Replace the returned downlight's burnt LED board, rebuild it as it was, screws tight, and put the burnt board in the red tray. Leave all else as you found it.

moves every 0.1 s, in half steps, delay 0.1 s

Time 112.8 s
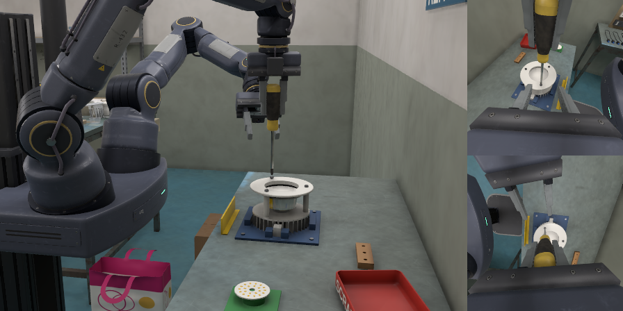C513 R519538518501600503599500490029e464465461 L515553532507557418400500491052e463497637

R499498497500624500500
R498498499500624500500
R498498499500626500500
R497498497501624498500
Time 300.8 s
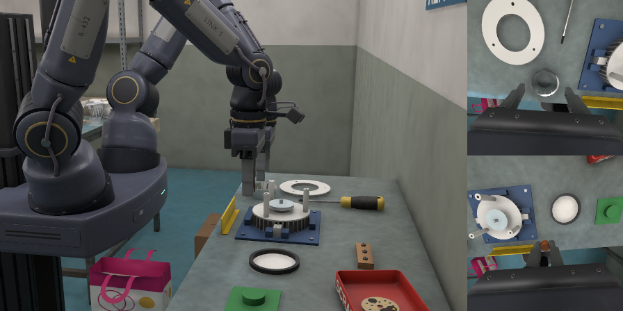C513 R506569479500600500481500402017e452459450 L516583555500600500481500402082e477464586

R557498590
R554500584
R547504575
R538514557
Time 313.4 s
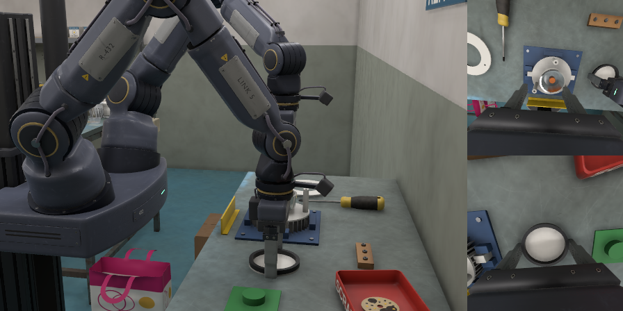C513 R516597458500600500481500402092e472475444 L525566512501600500482500402064e484466565

R498488499 L533498605
R498474499 L532498607500502500500
R499462502 L533498610
R499462502 L532500607
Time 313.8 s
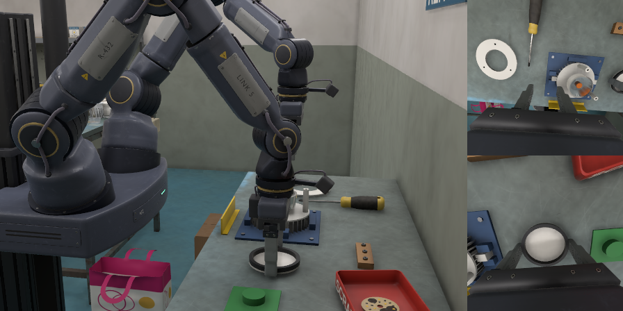C513 R516595458500600500481500402092e470474444 L532565532500600500482500402047e481464577

R497474501 L533500605e495508548
L534500608
L534500608
L533504605
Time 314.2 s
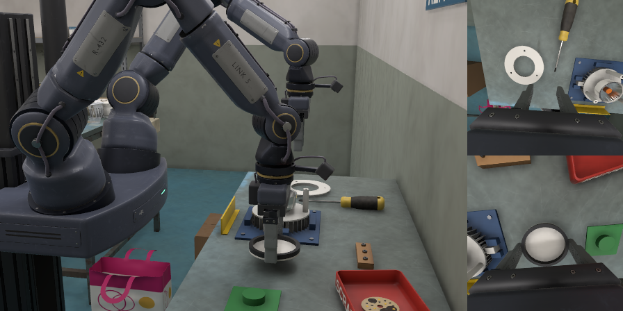C513 R516590458500600500481500402092e467471443 L539565555500600500481500402047e480465587

L530518598
L525536584
L519560564
L515572544
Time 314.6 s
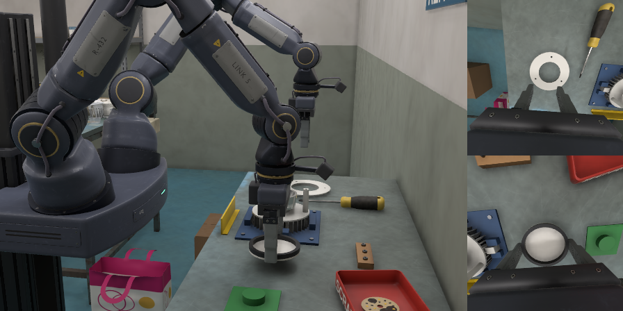C513 R516590458500600500481500402092e467471443 L546570577500600500481500402047e483470594

L506568525
L501554512
L499534502
L498520499
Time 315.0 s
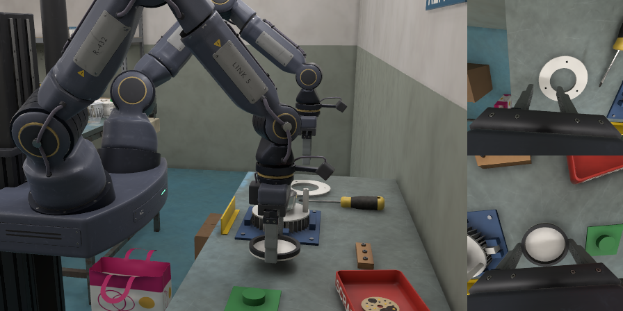C513 R516590458500600500481500402092e467471444 L548583582500600500481500402047e487475595

L498508499
L498504499
L498500499
hold
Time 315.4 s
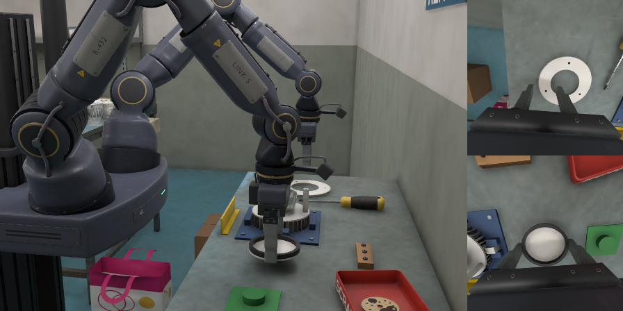C513 R516590458500600500481500402092e467471444 L548586582500600500481500402047e489476595

hold
hold
hold
L499498497
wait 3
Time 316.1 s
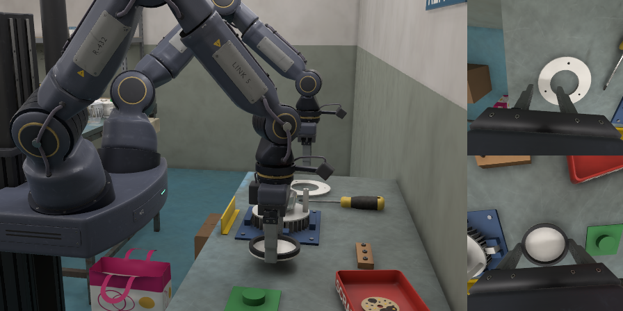C513 R516590458500600500481500402092e467471444 L548586581500600500481500402047e489476595

R500472500
R499442502
R501418516
R503414532499500497500
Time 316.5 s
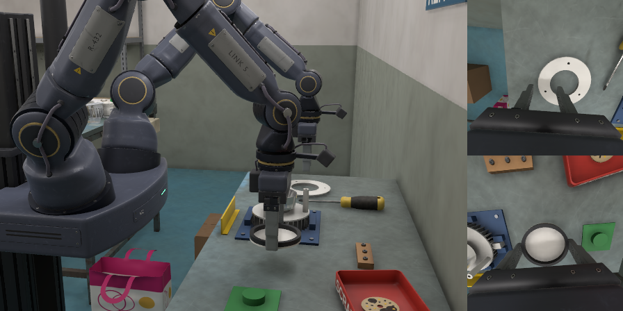C513 R516582458500600500481500402092e464469443 L548586581500600500481500402047e489476595

R506426558500500496500
R511446580498500495500
R515472602499500493500
R516488613500500491500
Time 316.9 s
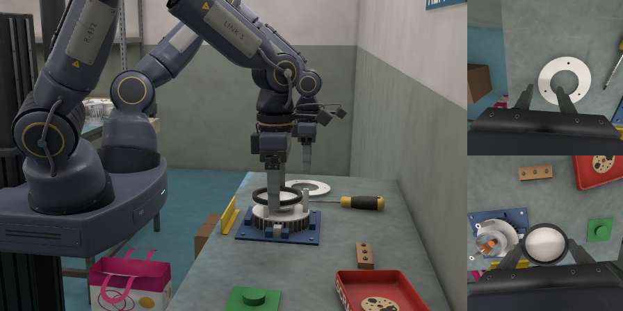C513 R519569475504600499481500402092e458463451 L548586581500600500481500402047e489476595

R515496615500500491500
R517498611500498491500
R514502594499498493500
R509506575499500493500
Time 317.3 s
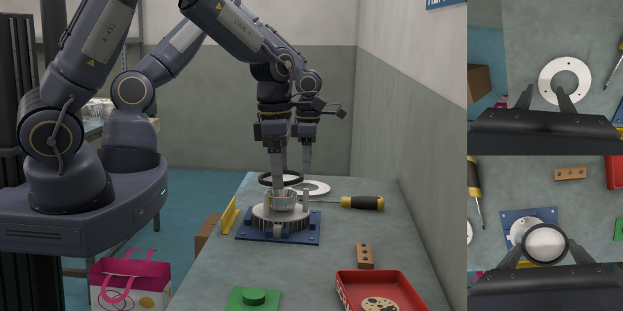C513 R522568495509600498482500402092e462463460 L548586582500600500481500402047e489476595

R506516549500500496500
R502524525
R500522509
R497512501
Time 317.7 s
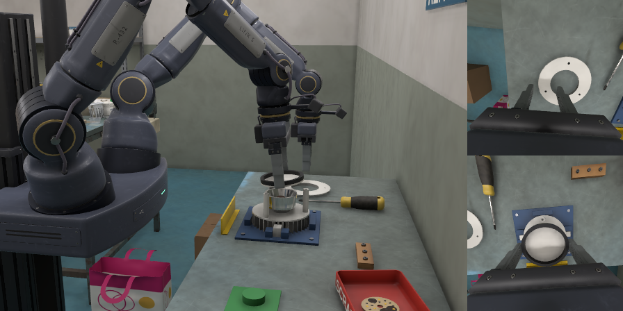C513 R523573505512599498482500402092e466466469 L548586582500600500481500402047e489476595

hold
hold
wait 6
R498504499
R498510499
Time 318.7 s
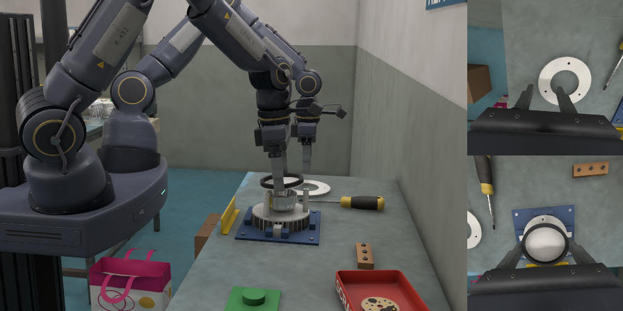C513 R523573505512599498482500402092e467466469 L548586582500600500481500402047e489476595

R498512499
R496508500
R494504499
R494500499501502503500
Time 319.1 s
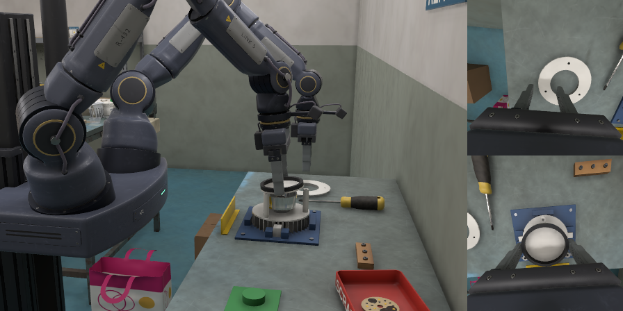C513 R523575505512599498482500402092e468467470 L548586582500600500481500402047e489476595

R496500500502502510500
R498502499504500515500
R498504499504500515500
R498506499503500512500
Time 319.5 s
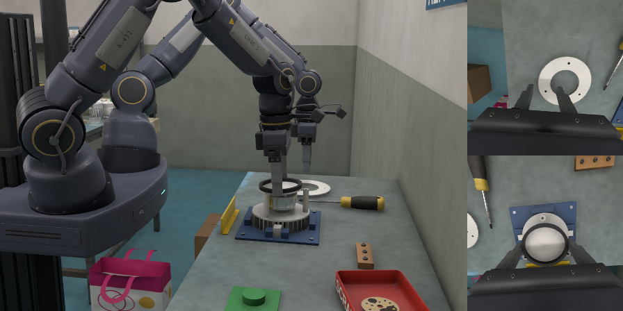C513 R523576505506600499481500402092e470469469 L548586582500600500481500402047e489476595

R498508499
R497508497
R498506499
R498506499
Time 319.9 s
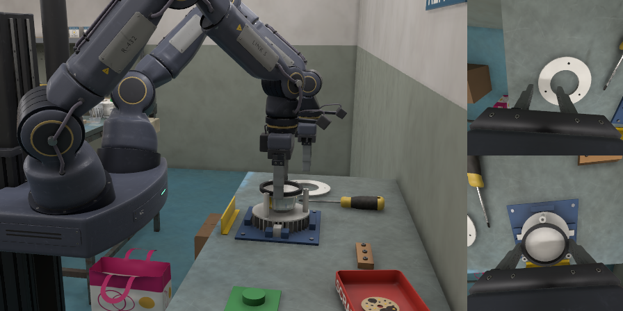C513 R523578505500600500481500402092e472471468 L548586582500600500481500402047e489476595

hold
hold
R498502499500500500513 L498516499500502500500
L497534501500504500500
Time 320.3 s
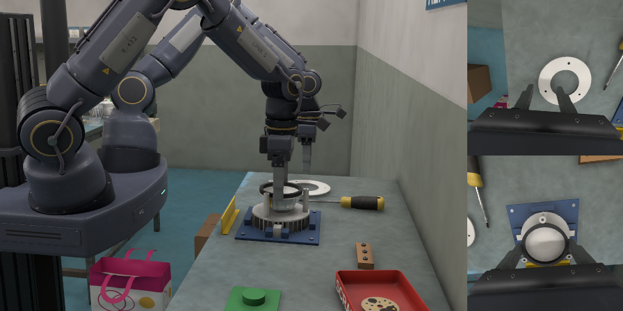C513 R523578505500600500481500402092e473471468 L548586582500600500481500402047e489476595

L497544501
L497540501
L498530499
R497496497 L498520499500500500482
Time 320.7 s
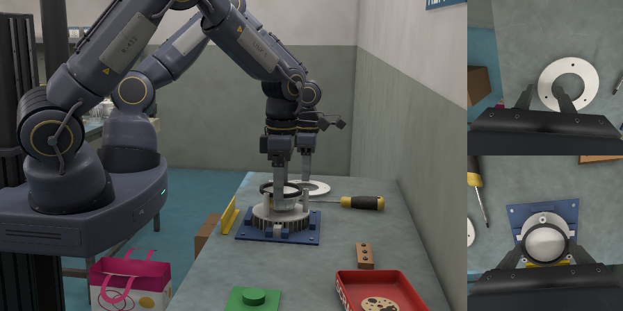C513 R523578505500600500481500402092e473471469 L548595582500600500479500402047e494481595

R497476497 L498512499
R500452496500498500490
R508440488501492498490
R516442474500486500460
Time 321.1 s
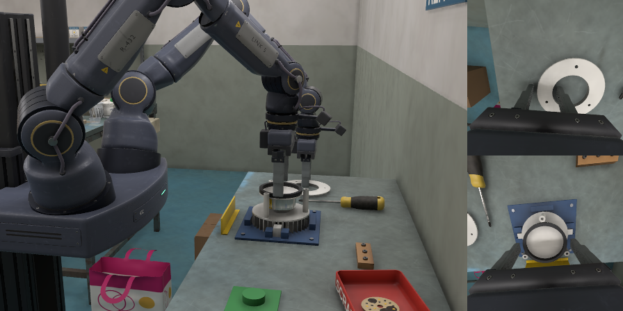C513 R523572505500600500482500402104e470469466 L548597582500600500479500402039e494482595

R529458452500474500460
R543474436500464500460
R556488418500456500460 L498498499500500500496
R560494413500452500460 L498496499
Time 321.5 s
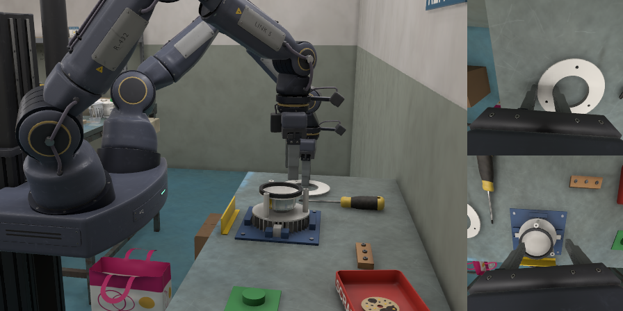C513 R529565496500600500499500400074e469469461 L548597582500600500479500402032e494482595

R562496408498448499462e528536449 L498484499
R561498411498448499500 L498470499
R562504408500448500500 L497462497
R559514410500450500500 L496462498
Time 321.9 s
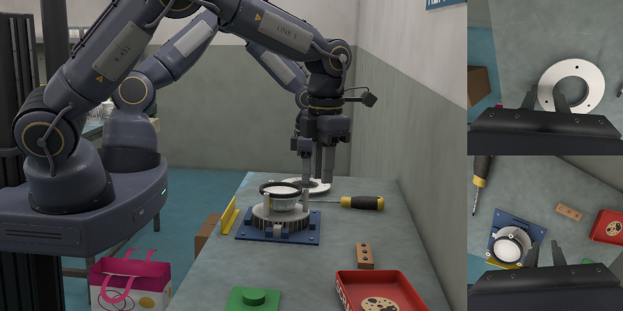C513 R542564478500600500534500406022e475476451 L548594582500600500479500402032e493480595

R551532422501456498500 L498474499
R546552433499460497500
R533572452499472497500
R523584464498480499500 L498498499
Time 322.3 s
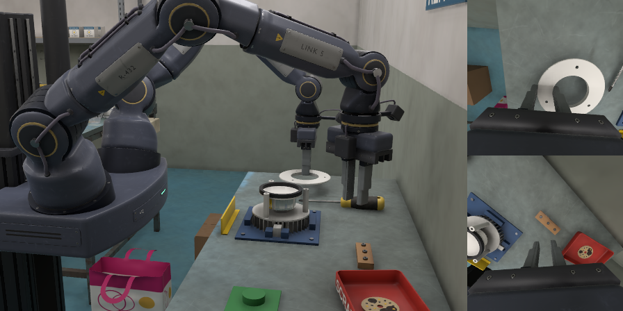C513 R554570462500600500562500422022e481486444 L548589582500600500479500402032e491478595

R511574481500490500500
R503556493
R498534499
R497518501
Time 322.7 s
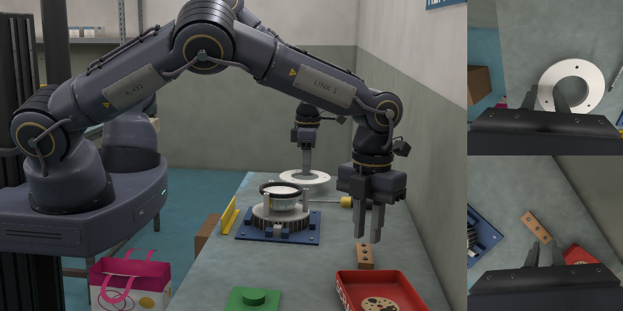C513 R557586457500600500569500428022e487496442 L548589582500600500479500402032e491478595

R498508499
R498504499
hold
R498498499500498500500
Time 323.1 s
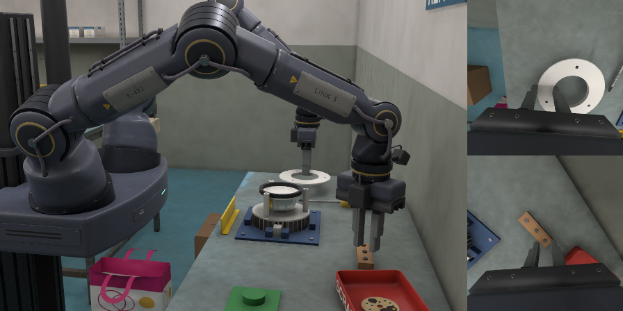C513 R557589457500600500569500428022e487497442 L548589582500600500479500402032e491478595

hold
hold
L498472499
L497444497
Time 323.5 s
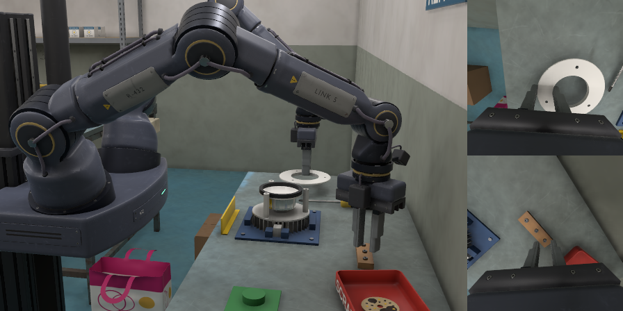C513 R557589457500600500570500428022e487497442 L548589582500600500479500402032e491478595

L493420486
L488414473
L480422449
L473446430
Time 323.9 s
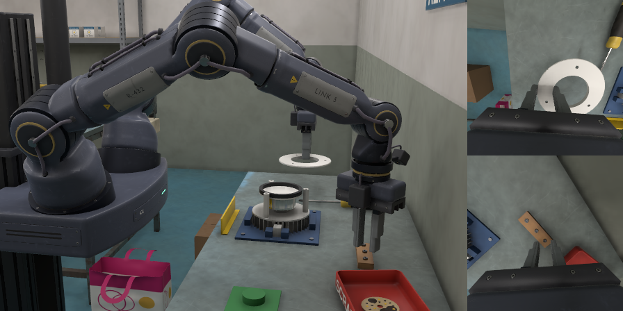C513 R557589457500600500570500428022e487497442 L547575579500600500479500402032e484471594

L467468410e488482474
L464484397500498500500e498490471
L462494392
L460498391
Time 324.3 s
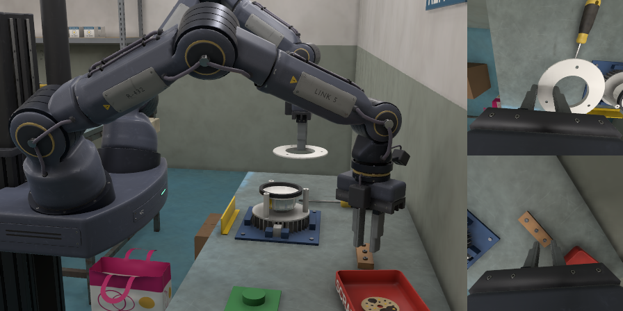C513 R557589457500600500570500428022e487497442 L541568562500600500480500402032e480466589

L460500391
L460498391
L461498389
L462498396
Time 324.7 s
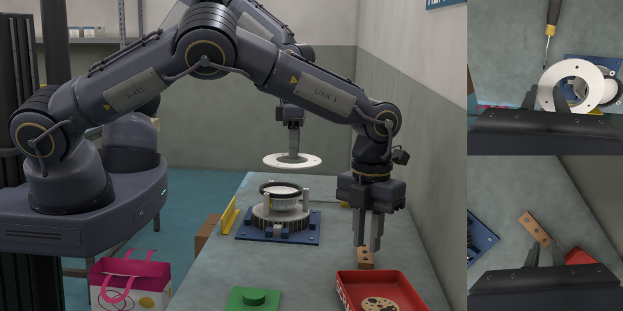C513 R557589457500600500570500428022e487497442 L533568539500600500480500402032e482465580

L469500415
L475504435498498499500
L484516459
L489526475
